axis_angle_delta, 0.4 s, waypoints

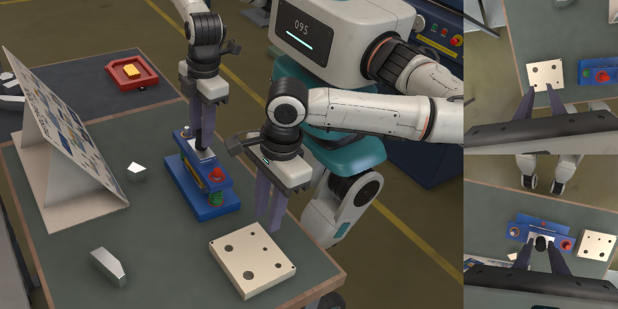R 432 44 1008, 0 0 -100, -5 100 0, 38. L 440 320 1008, 0 0 -100, 0 -100 0, 33. Base. Camera 830 757 1634, -43 -64 -64, -85 52 7

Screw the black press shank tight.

right position: -0.1 0.0 0.0; rotation: -0.01 -0.01 1.00 41.1; gripper: 0.0
left position: 0.0 0.0 0.0
base: 0.0 0.0 0.0
